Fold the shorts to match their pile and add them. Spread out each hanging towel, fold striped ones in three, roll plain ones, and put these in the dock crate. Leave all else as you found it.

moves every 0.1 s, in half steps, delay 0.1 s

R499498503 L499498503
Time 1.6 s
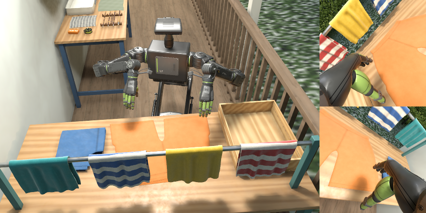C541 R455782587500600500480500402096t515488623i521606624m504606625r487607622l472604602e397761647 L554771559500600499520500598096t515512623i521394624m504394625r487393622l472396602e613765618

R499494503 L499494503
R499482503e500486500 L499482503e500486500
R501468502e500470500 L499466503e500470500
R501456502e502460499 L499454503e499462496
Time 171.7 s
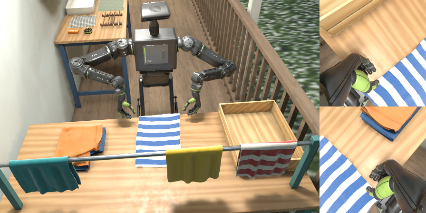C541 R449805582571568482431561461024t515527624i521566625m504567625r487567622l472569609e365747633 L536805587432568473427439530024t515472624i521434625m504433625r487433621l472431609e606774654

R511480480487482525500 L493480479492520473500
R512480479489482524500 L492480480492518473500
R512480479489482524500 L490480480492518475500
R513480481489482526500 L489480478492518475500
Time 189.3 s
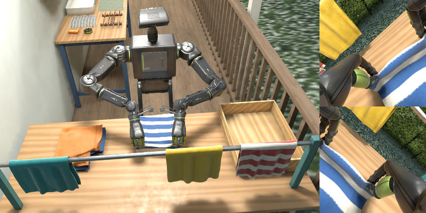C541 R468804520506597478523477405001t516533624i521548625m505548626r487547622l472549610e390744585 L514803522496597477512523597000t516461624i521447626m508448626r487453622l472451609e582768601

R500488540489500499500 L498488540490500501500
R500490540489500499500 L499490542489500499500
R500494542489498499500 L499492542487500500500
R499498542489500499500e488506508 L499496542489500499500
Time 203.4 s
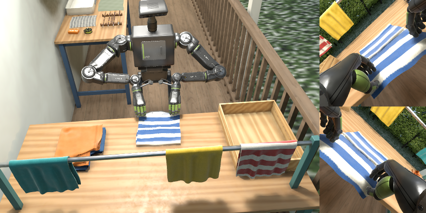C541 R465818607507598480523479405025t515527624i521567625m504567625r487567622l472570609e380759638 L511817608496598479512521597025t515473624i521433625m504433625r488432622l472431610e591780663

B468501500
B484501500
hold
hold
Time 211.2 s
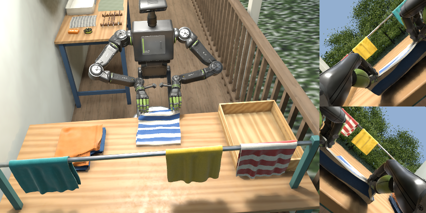C541 R471803589509572431522431431000t515546623i522550626m504549626r487547621l473549609e388761642 L513802591500572431513568572000t513461625i521450626m502451626r488454622l472452609e589781671

R498472454515500500500 L500472452515500502500
R498476453515500502500 L500476452515500502500
R499478450515500502500e505462488 L501478449515500502500
R499482450517500501500e508462487 L501482449517500501500
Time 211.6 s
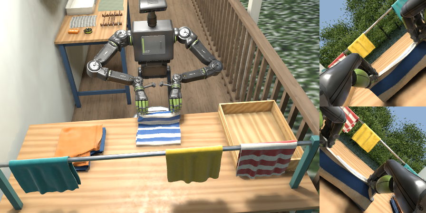C541 R471800580509579439522439424000t515546623i522550626m504550626r487547621l473549609e388753640 L513798582499579439513561578000t513461625i521450626m502451626r488454622l472452609e587775663

R499484448517500501500e511468488 L500484448517500501500
R499490450516500499500e513476490 L499492448515500502500
R499496450515500500500e517480488 L499498448515500502500
R499504450515500500500e523484487 L499504450515500502500
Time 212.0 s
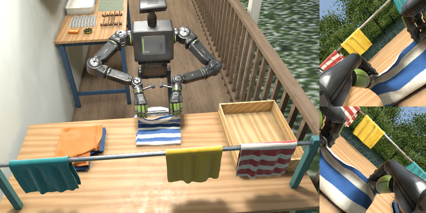C541 R471798567508587451522450416000t515546623i522550626m504550626r487547621l473549609e391747637 L513797569498587450512549586000t513461625i521450625m502451626r488454622l472452609e582769656

R497510451515500502500 L499508450515500502500
R496512453513500502500 L500512452513500500500
R498516454513500500500 L498516453513500500500
R498518454513500500500 L498520454513500500500
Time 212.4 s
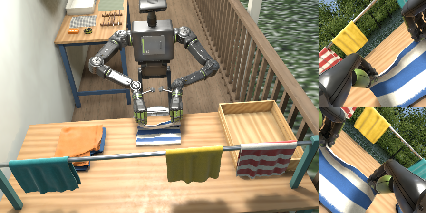C541 R470802557507592461523460411000t515546623i522550626m504550626r487547621l473549609e396745634 L513800558498592460512539591000t513460625i521450625m502451626r488454622l472452609e576766650

R499522456511500501500 L498520454511500501500e464484473
R500524458511500501500 L500526458511500501500
R498528459511500501500 L500528458511500501500
R498530461510502499500e546502488 L501530462511500501500
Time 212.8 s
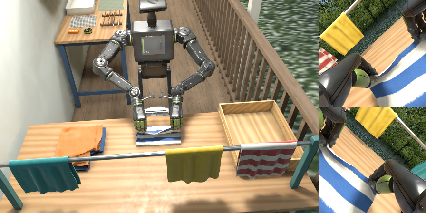C541 R470807548507595468523468408000t515546623i522550626m504550626r487547621l473549609e404746632 L512806549497595468512532594000t513460625i521450625m502451626r488454622l472452609e567764644

R498534465511502501500e549510489 L501530462509500501500
R499528471509500501500e546510492 L499530469509500501500
R498524482506500500500 L498526482508500500500
R499512490504500499500 L500514492
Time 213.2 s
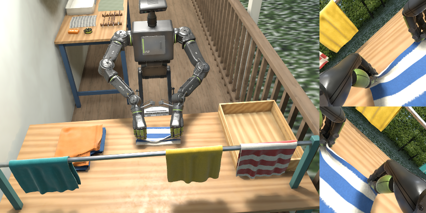C541 R470814541506597476523475406000t515546623i522550626m504550626r487547621l473549609e413747629 L512813542497597476512524596000t513460625i521450625m502451626r488454622l472452609e558763641

hold
R499498503
hold
L501498502
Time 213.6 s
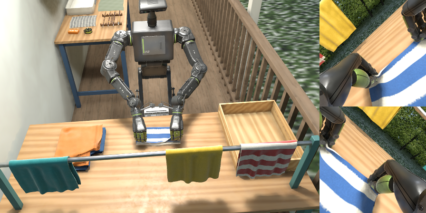C541 R470816540507597477523476406000t515546623i522550626m504550626r487547621l473549609e414748629 L512814541497597476512524596000t513460625i521450625m502451626r488454622l472452609e557764641

hold
hold
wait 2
R502498506 L500496506
hold
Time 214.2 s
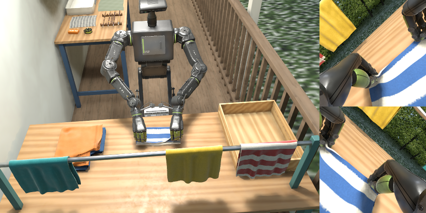C541 R470816540507597477523476406000t515546623i522550626m504550626r487547621l473549609e414748629 L512814541497597476512524596000t513460625i521450625m502451626r488454622l472452609e557764641

R499498504
hold
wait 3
R498498507 L498498507 B501500500
R497498511 L497498511 B504501500
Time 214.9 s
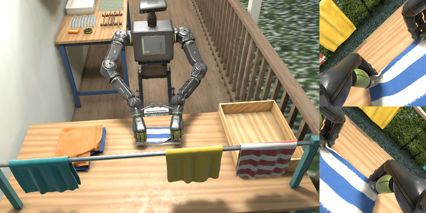C541 R470816540507597477523476406000t515546623i522550626m504550626r487547621l473549609e413748629 L512814541497597476512524596000t513460625i521450625m502451626r488454622l472452609e558764641

R494498514 L496498514 B506502500
R495498516 L495498516 B508502500
R494498523 L492498521 B510503500
R492496528 L491496526 B512503500
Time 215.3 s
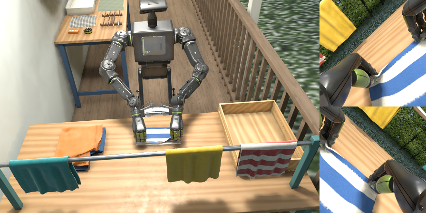C541 R470816540507597477523476406000t515546623i522550626m504550626r487547621l473549609e410748627 L512814541497597476512524596000t513460625i521450625m502451626r488454622l472452609e561765639

R490498528 L492498528 B513504500
R491498530 L491498530 B514504500
R491498532 L491498532 B515504500
R491498532 L491498532 B515504501
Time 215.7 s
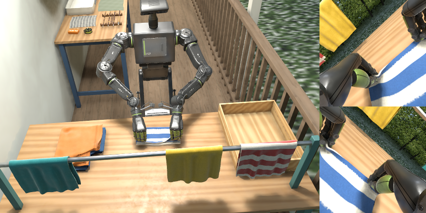C541 R470816540507597477523476406000t515546623i522550626m504550626r487547621l473549609e406747623 L512814541497597476512524596000t513460625i521450625m502451626r488454622l472452609e567766635

R491500530 L489498531 B515504501
R491498530e481494506 L491496530 B514504500
R490498528 L490498528 B513503500
R492498528 L491498526e507498502 B512503500
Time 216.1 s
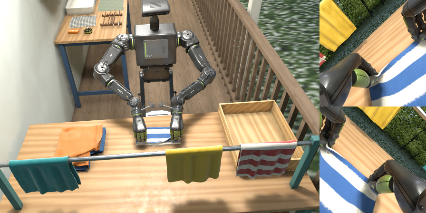C541 R470816540507597477523476406000t515546623i522550626m504550626r487547621l473549609e403747618 L512814541497597476512524596000t513460625i521450625m502451626r488454622l472452609e572768631

R493498523 L493498523 B511503500
R495498518 L495496518 B509502500
R497498516 L497498516503500501500 B507502500
R497498511 L495498510 B505501500
